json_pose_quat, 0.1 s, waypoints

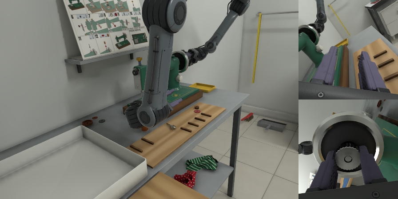R 391 -62 198, -2 100 0, 44 1 -90, 39. L 153 328 145, 1 -100 0, -72 -1 -69, 38. Base. Camera -327 950 449, 66 -66 -36, -72 -69 -7
{"right": {"position": [0.391, -0.062, 0.198], "rotation": [0.690, -0.688, -0.167, -0.152], "gripper": 0.039}, "left": {"position": [0.153, 0.328, 0.145], "rotation": [0.275, 0.282, -0.649, 0.651], "gripper": 0.038}, "base": [0.000, 0.000, 0.000]}

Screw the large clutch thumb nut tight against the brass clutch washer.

{"right": {"rotation": [0.693, -0.693, 0.134, 0.149], "gripper": 0.033}, "left": {"rotation": [0.274, 0.282, -0.649, 0.652]}, "base": [0.000, -0.001, 0.000]}
